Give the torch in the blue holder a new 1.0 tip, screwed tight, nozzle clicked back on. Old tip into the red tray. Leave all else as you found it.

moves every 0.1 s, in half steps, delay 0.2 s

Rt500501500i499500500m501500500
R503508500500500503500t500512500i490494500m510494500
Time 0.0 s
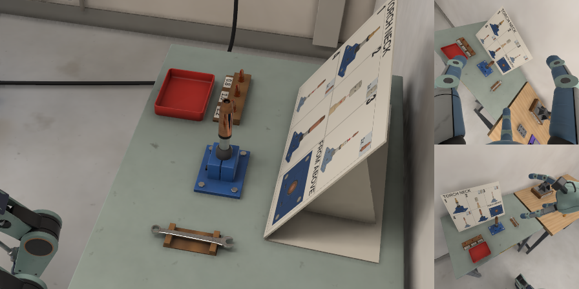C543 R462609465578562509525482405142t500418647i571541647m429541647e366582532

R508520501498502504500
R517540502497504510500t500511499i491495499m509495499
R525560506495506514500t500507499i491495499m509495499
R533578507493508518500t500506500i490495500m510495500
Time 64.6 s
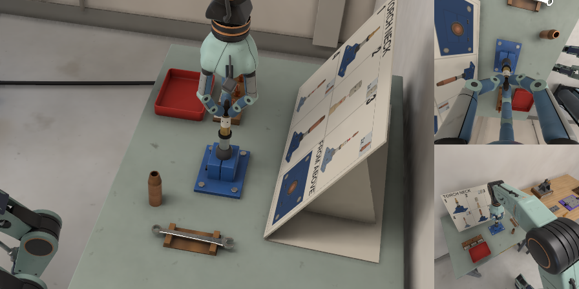C543 R509687473500600500416500554010t500487647i511506646m488507647e428602493

R500500500500610500500m499501500
R500500500500612500500i501500500
R500500500500610500500
R501500502500610500500
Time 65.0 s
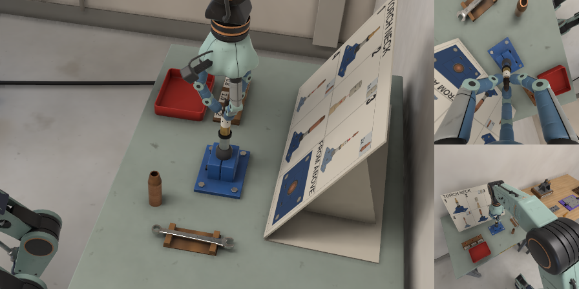C543 R509687473500600500480500598014t500484647i513507646m487508647e428602493

R501500502500608500500
R500500500500608500500
R500500500500610500500
R500500500502610499500
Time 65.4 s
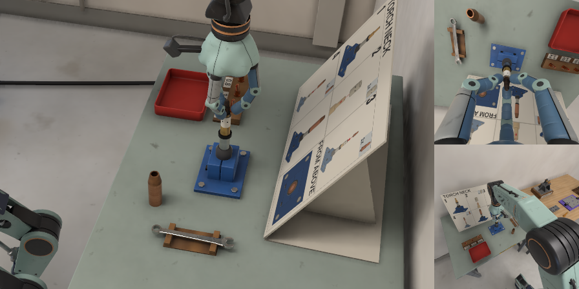C543 R510687473500600500558500581015t500484647i513507646m486508647e428602494

R500500500502612499500
R500500500500610500500
R500500500500612500500
R500500500500610500500
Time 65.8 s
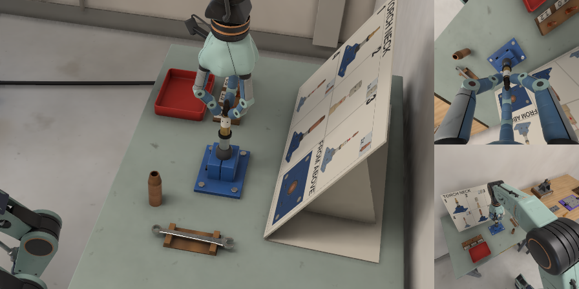C543 R510687473500600500599500512015t500484647i513507646m486508647e428602494

R500500500502612499500
R500500500502612499500
R500500500500610500500
R500500500500610500500
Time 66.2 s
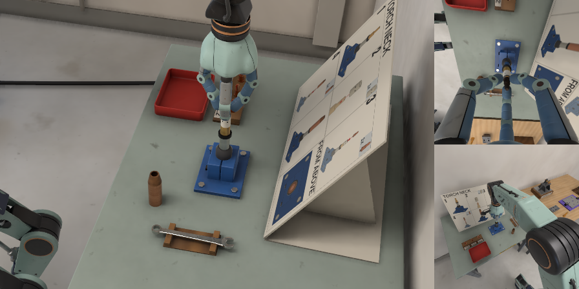C543 R510687473500600500576500435015t500484647i513507646m486508647e428602494

R500500500500610500500
R499500498500610500500
R500500500500608500500
R500500500502610499500
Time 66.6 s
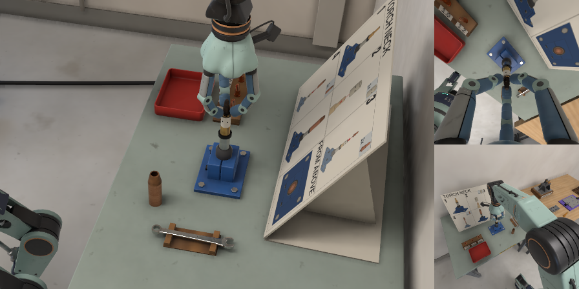C543 R510687473500600500503500400015t500484647i513507646m486508647e428602494

R500500500500612500500
R500500500500610500500
R500500500500610500500
R500500500500610500500
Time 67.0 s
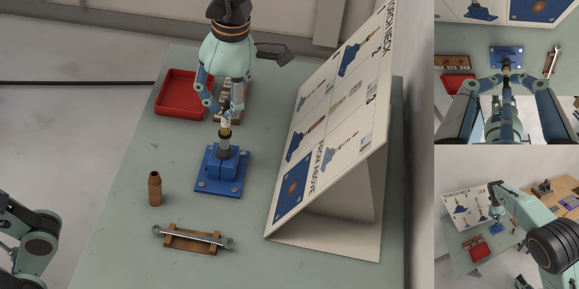C543 R510687473499600500429500430015t500484647i513507646m486508647e428602493

R500500500500604500500
R500500500500566500500
hold
hold
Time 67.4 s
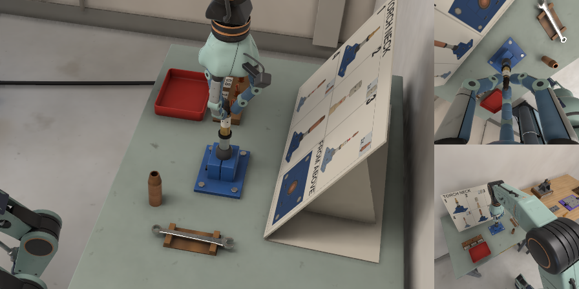C543 R510687473500600500400500499015t500484647i513507646m486508647e428602493

R500500500500500500500
hold
Rt500506500i496498501m505497500
hold
Rt500506499i496498500
Rt500500499i494497499m501499499
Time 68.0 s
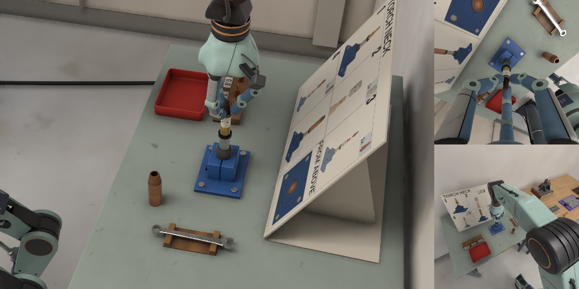C543 R510687473500600500400500503011t500487647i512507647m488507647e428602493

Rt500504498i497498498m504497498
Rt500509496i492495495m509494495
Rt500512495i490495494m512493494
Rt500511495m511493494
R498500501500492500500
R498500501500454500500
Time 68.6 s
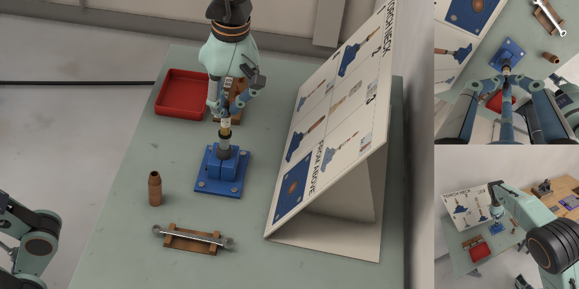C543 R510687473500600500400500503006t500488647i509505647m491506647e428602493

R500500500500412500500i490494494
R500500500500392500500t500511494i489493493m512493492
R498500501499390498500t500512494i488491492m514493491
R498500501499390498500i488490492m515493491
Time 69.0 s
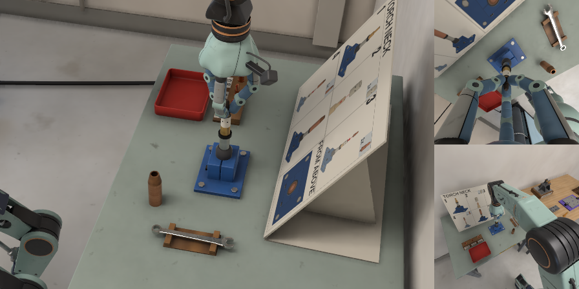C543 R510687473500600500405500469005t500489647i508506646m490505647e428602493

R498498501498390501500
R498498501498390501500m515494492
R497498500500390500500
R497498500500388500500
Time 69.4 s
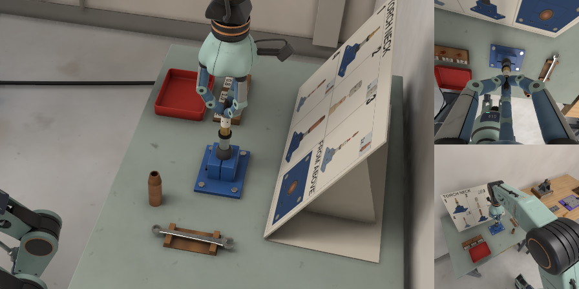C543 R510687473500600500459500409005t500489647i508506646m491504646e428602494

R499500498501390502500
R499500498501390502500
R497498500500390500500
R497498500500390500500i488489491
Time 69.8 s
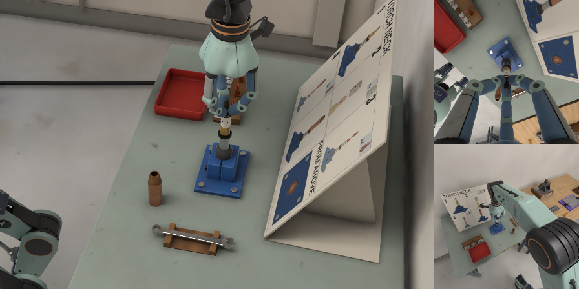C543 R510687473500600500539500408005t500490647i509506647m491505647e428602493

R499500498498386501500
R499500498498388501500
R499498498500390500500
R499500498500390500500
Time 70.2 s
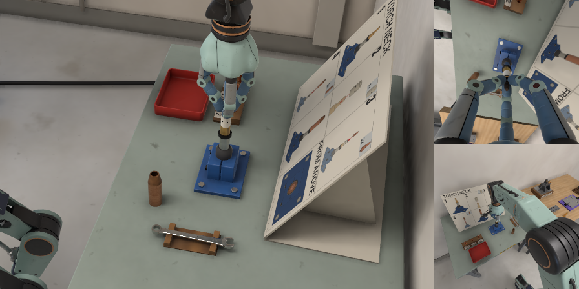C543 R510687473500600500595500468005t500490647i509506647m491505647e428602493

R499500498500388500500
R499498498500388500500
R500500500500388500500
R500500500498388501500
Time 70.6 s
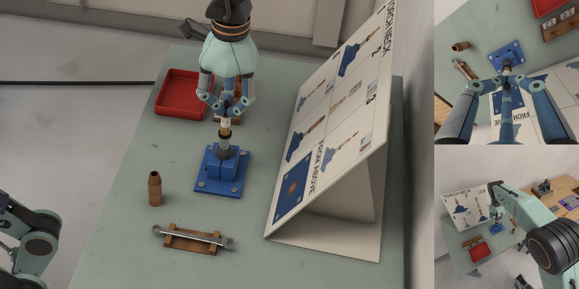C543 R510687473500600500588500548005t500490647i509506646m491506647e428602493

R500500500498388501500
R500500500500390500500
R497500500500388500500i488488491m515494491
R497498500500390500500
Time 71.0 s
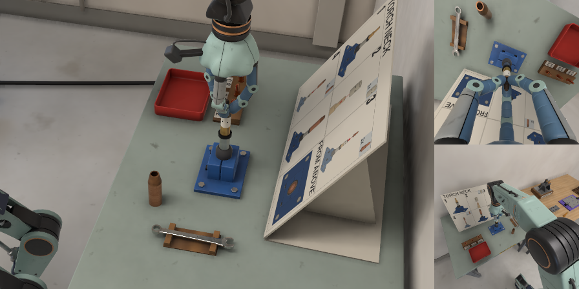C543 R510687473499600500523500597005t500490647i509506646m491505647e428602493

R500498500500388500500
R500500500500390500500
R499500498500398500500
R499500498500436500500
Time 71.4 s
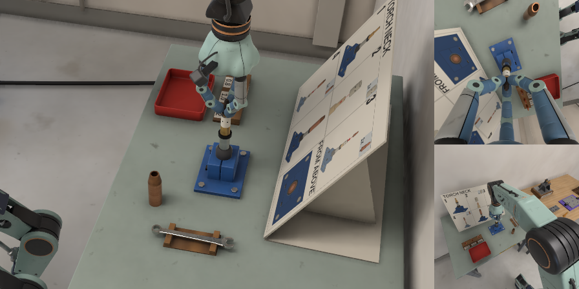C543 R510687473500600500443500582005t500490647i509505646m491506647e428602493

R500500500500476500500
hold
hold
R499492498t500508496i492491494m511496494
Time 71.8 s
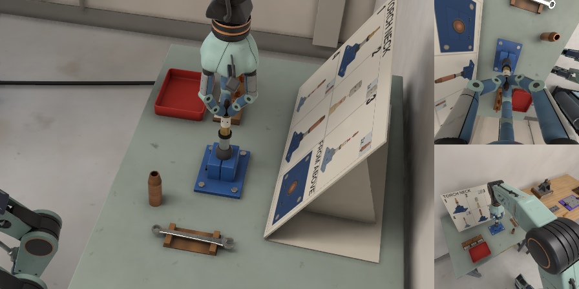C543 R510687473500600500411500545005t500490647i509505646m491506646e428602493

R498484501499500498500
R498478504499498498500
R495476514496496498500t500509496m510496495
R486478538494494495500
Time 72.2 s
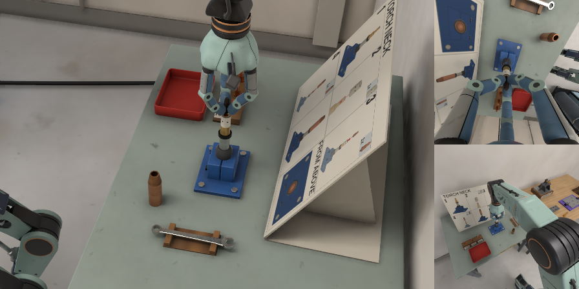C543 R510685473500600500411500546005t500489647i510505646m492506646e428601494

R477482565491490492500
R467488588490486490500
R462496602490484487500
R462508605491484485500i489493493m510494494
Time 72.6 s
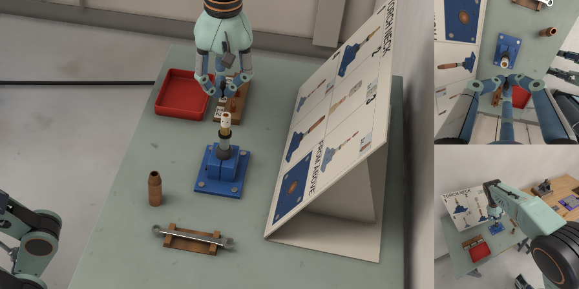C543 R507681481504600496409505541005t500489647i510504646m492506646e422596498

R461518603491484485500i490493494m509495495
R463532599491482485500
R465548595492482483500t500510495i489493493m511494494
R471566580492482483500i489493494m510494494
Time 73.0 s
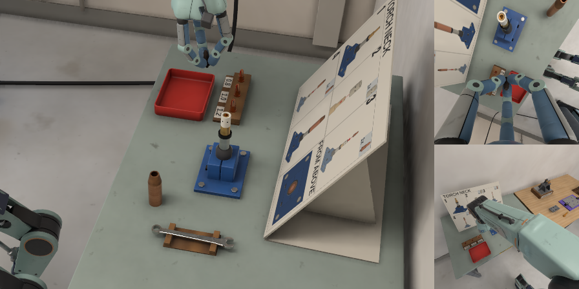C543 R499682503516598489406518529005t500489647i510504646m492506646e409588506

R476582567491480482500i488492493m511493494
R484590545492482483500t500512494i487492492m513493492
R490588526492484486500i486491491m513492492
R493570513494490489500
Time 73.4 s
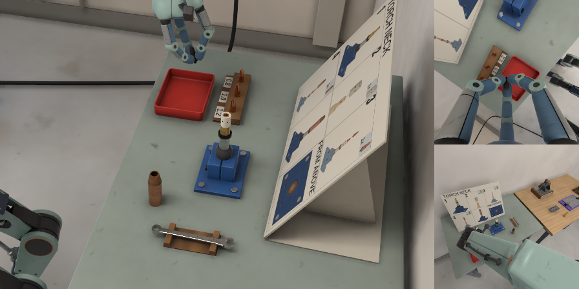C543 R493696520530594485406532513005t500489647i510504646m492506647e406587511

R496546508498494494500
R498522501
R500506497499498498500t500508496i490494495m509495495
hold
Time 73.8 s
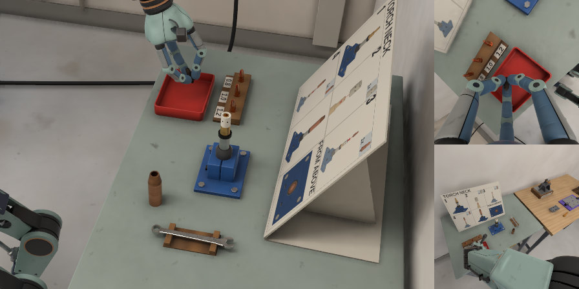C543 R491711525539591484408540504005t500490647i510504646m492506647e412590515

hold
R497510500i490494494
R496522498
R496530498
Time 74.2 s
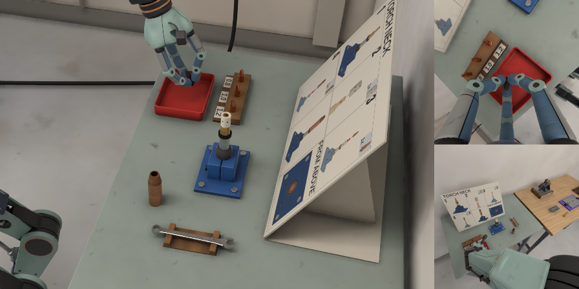C543 R491712524539590483409540503005t500489647i510505647m491506647e412590515

R496532498
R499528498
R500522500
R500512500
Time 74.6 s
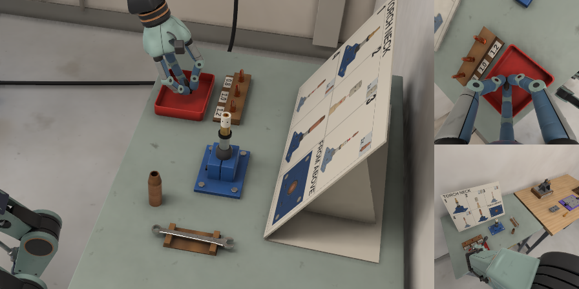C543 R491717524539590483409540503005t500489647i510505647m491506647e415592516

hold
R500500500
hold
Rt500506497i492495496m507495496
Rt500502499i497498499m502498499
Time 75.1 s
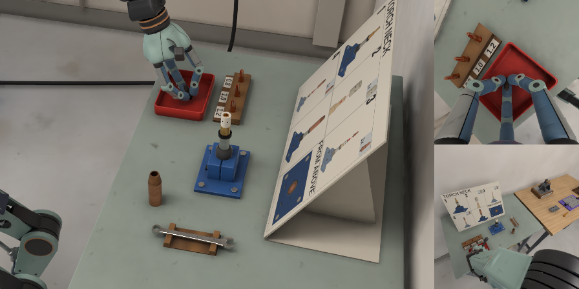C543 R491720524539590483409540503005t500489647i510505647m491506647e417594516

Rt500499500i501501500m499501500
Rt500497500i503502500m498502500
Rt500495500i505502500m496503500
Rt500492499i507504499m493504499
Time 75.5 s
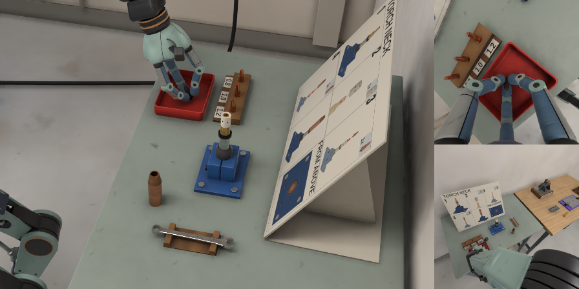C543 R491720524539590483409540503008t500488647i511506647m490506647e417594516

Rt500495500i504503500m495502500
hold
Rm499500500
hold
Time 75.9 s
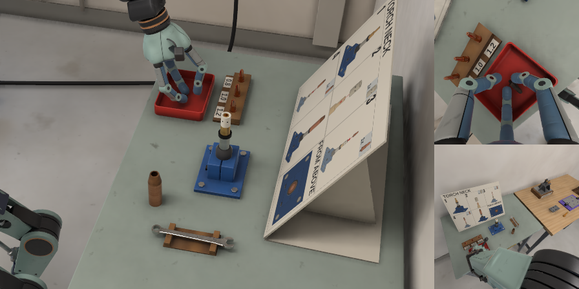C543 R491720524539590483409540503021t500481647i516509647m484510647e417594516

hold
R500486500
R502472499t500500499
R507462500501502504500
R514458499503502510500
R530458500507500520500
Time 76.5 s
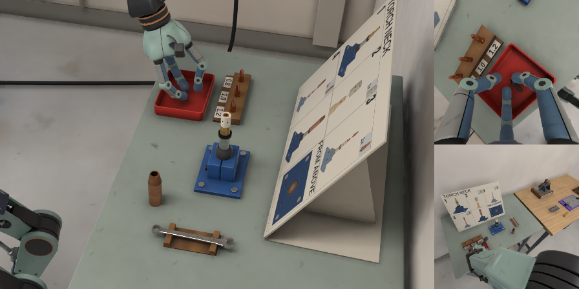C543 R491717524539590484409540503021t500481647i516510647m484509646e415592516

R548462501511500527500
R569474505514500532500
R580488506514500532500
R579502505513498530500
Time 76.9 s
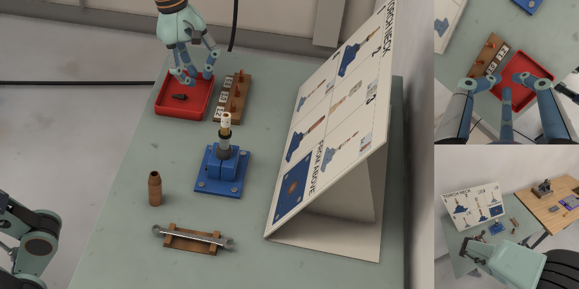C543 R497709524527595487404528506021t500481646i516510647m484509646e416592514

R571508504512498526500
R552512503509500518500
R531512501506500511500
hold
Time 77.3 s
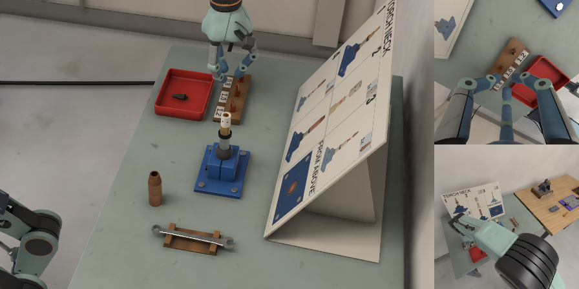C543 R513708525505600497400505507022t500481646i516510647m484509646e433606514

R503502500
hold
R500500500
Rm499500500
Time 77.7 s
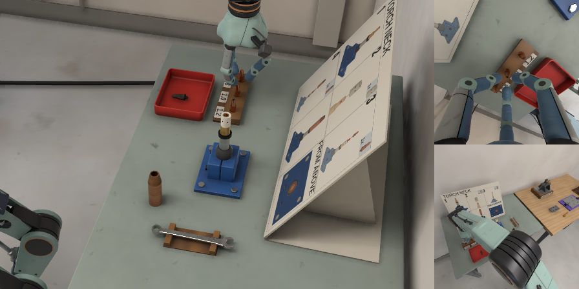C543 R517710525500600500400500507022t500481646i516510647m484509646e438612514

R499510498
R499520498
R499530498
R500534500
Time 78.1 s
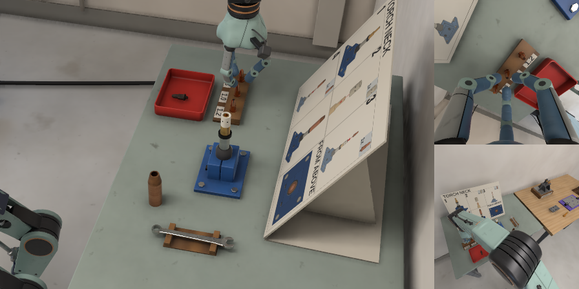C543 R517711525500600500400500507022t500481646i516510647m483509646e438612514

R500532500i501500500
R500524500
R500512500
hold
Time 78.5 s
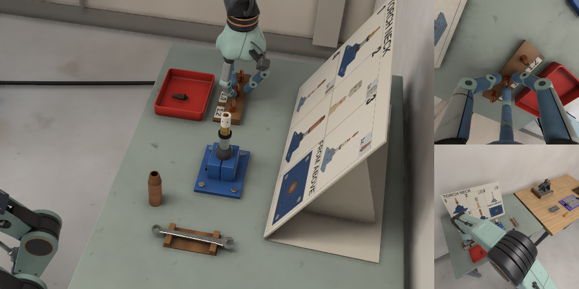C543 R516718525500600500400500507022t500481646i517510647m483510647e440614514

hold
Rt500504500i495497499m504498500
hold
Rt500504500i495497500m504498500
Rt500504500i496498500m504498500
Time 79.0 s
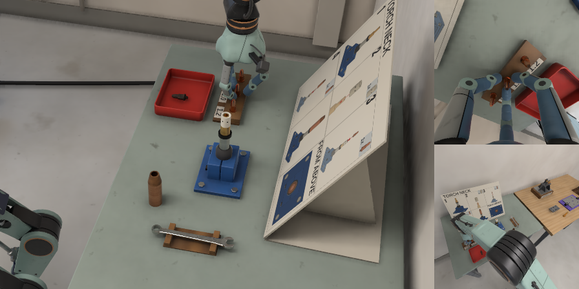C543 R516719525500600500400500507019t500483646i515509647m484509647e441615514

Rt500504500i496498500m504498500
Rt500504500i495498500m504497500
Rt500504500i498499500m502499500
Rt500502499i496498498m504498498
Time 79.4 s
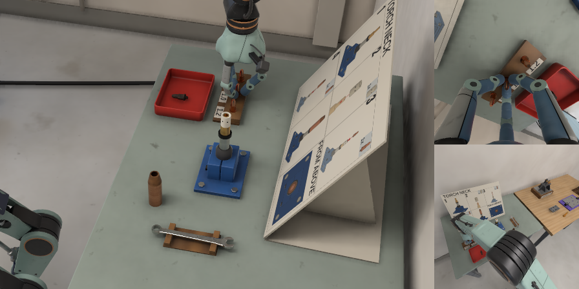C543 R516719525500600500400500507009t500487646i511506647m488507647e441615514

Rt500506496i491495494m510495494
Rt500510494i486492491m514492491
hold
R500490500i488492492
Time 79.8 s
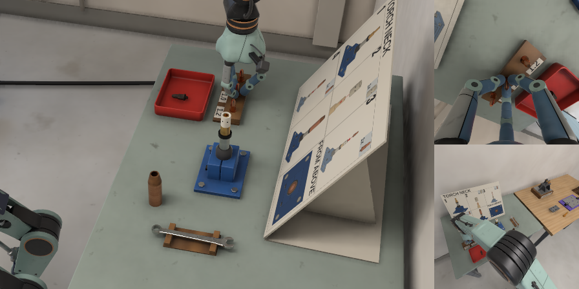C543 R516719525500600500400500507006t500489646i509505646m489506647e441615514

R500480500i489492493m514494492
R500466500500502500500m514495492
R500454497500506500500i490492493
R498432491501510502500
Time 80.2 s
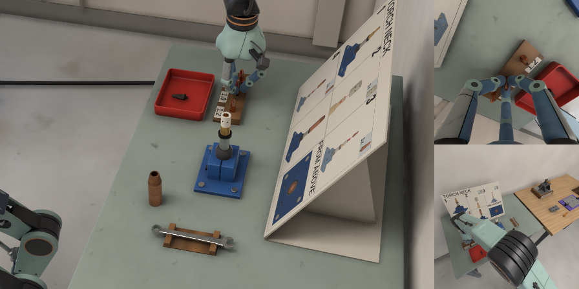C543 R516716525500600500400500507005t500489646i508506646m489504646e440614514

R497412482501514502500
R496404468500516500500
R495406451500518500500
R490418432500518500500
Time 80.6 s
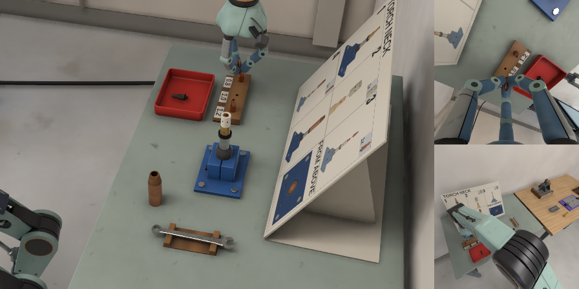C543 R516700523500600500401500515005t500489646i508505646m490505646e436609512

R489436417498518501500
R488452406498518501500
R488468399501518502500i490491493m514496492
R485482395501516502500
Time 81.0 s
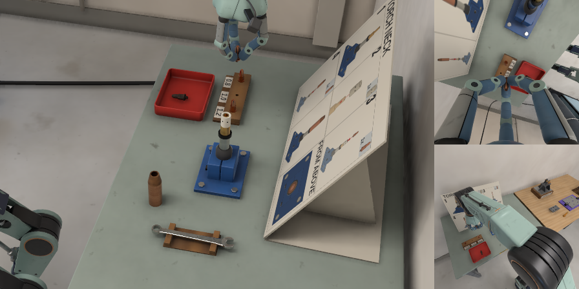C543 R514684507500600500404500529005t500489646i508505646m490505646e430602507

R485492395498514501500
R487504401497512500500
R489512413498512501500
R492516440498510501500
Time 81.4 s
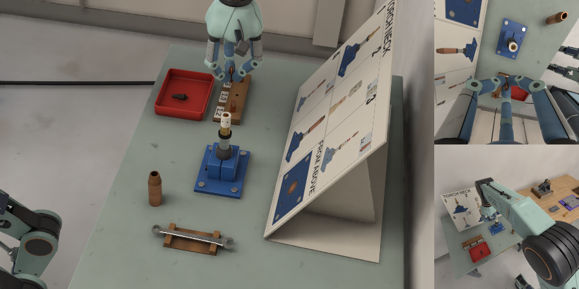C543 R511680484500600500408500540005t500489646i508505646m490505646e427600499

R496518468500506500500
R497512487
R500504497497502500500
hold
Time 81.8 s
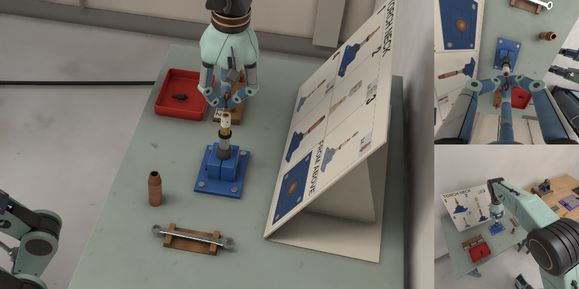C543 R509684473499600501411499545005t500489646i508505646m490505646e427601494

hold
R500506500
R502512499
R503512500
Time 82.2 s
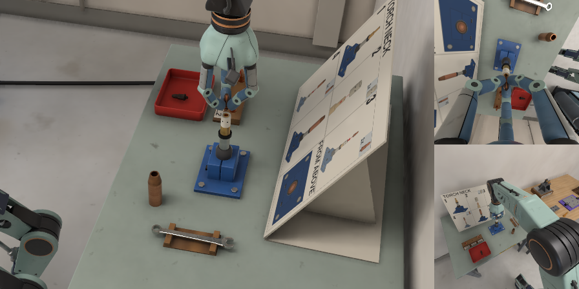C543 R509684473500600500411500546005t500489646i508505646m490505646e427601494

R501510502
R500508500i491490493m514497493
R500508500
hold
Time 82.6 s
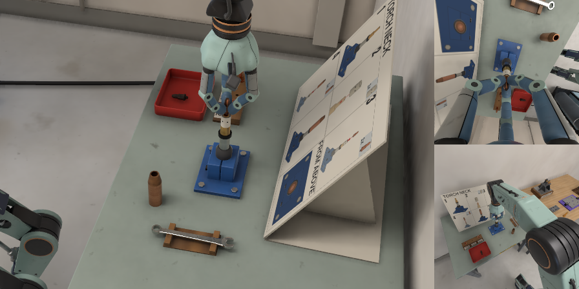C543 R510686473500600499411500546005t500489646i509505646m490505646e428602494

hold
R500502500500510500500
R500502500502526499500
R500502500502560499500
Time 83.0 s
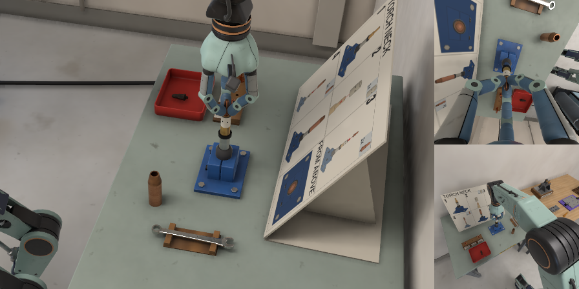C543 R510687473500600499412500547005t500489646i509505646m491506646e428602494

R500502500500592500500
R500502500501608502500i488493493m511493493
R500502500501610502500
R497502500500610500500i486497493m509490494
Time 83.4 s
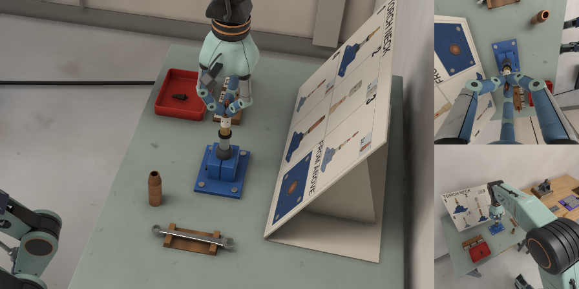C543 R510687473500600500446500584006t500489646i511501646m493509645e428602494

R498502501500610500500
R498502501500608500500i486498493m508489493
R500502500500608500500
R500502500500610500500
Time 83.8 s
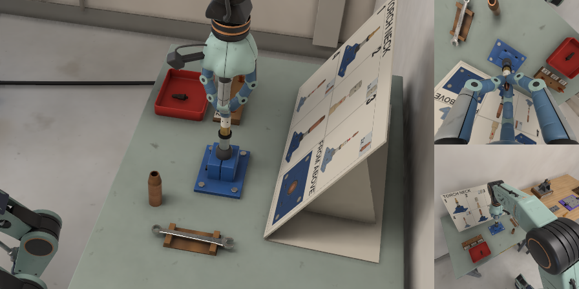C543 R510687473500600500525500597005t500489646i510502646m492508646e428602493

R500502500500610500500
R500502500500608500500
R502500499502610499500
R502500499502610499500
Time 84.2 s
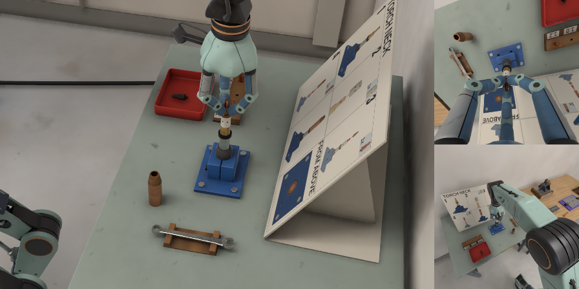C543 R509687473500600500587500548005t500490645i509504646m490506646e428602494

R500500497500610500500
R499500498500608500500
R499500498500608500500
R499500498500608500500
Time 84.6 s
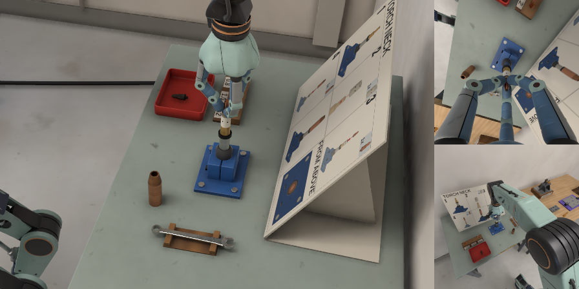C543 R510687473500600500595500468005t500490645i509504646m490506645e428602494

R499500498500608500500
R499500498500610500500
R499500498500610500500
R497500500500612500500
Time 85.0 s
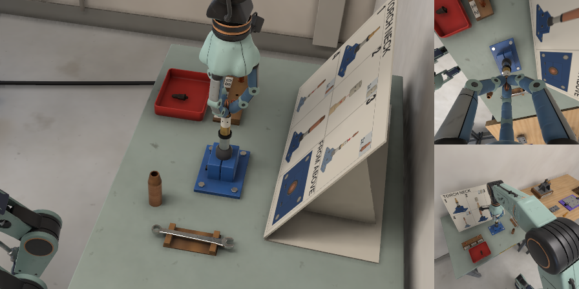C543 R510687473500600500543500410005t500490645i509504646m490506645e428602494

R497500500500612500500
R497500500500610500500
R497500500500608500500i487496493m510491493
R497500500500608500500
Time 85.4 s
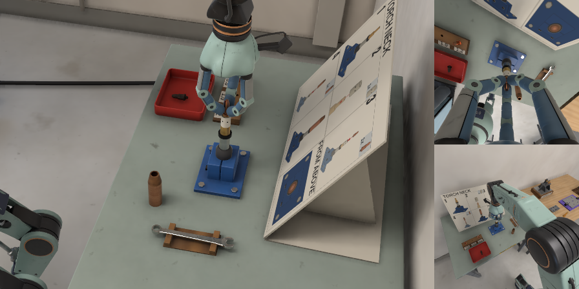C543 R510687473500600500462500408005t500490645i509504646m490506645e428602493

R497500500500610500500
R496500501500610500500
R497500502500602500500
R498500501500564500500
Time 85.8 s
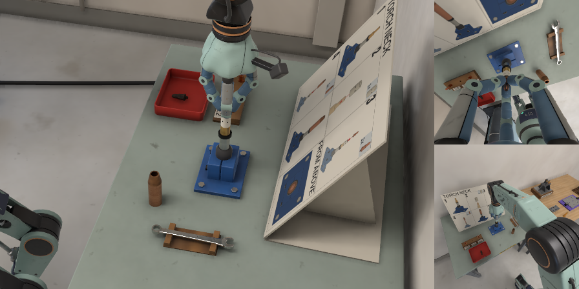C543 R510687473500600500407500464005t500490645i509505646m490505645e428602493

R498500501500522500500
hold
hold
Rt500507496i491497495m509494495
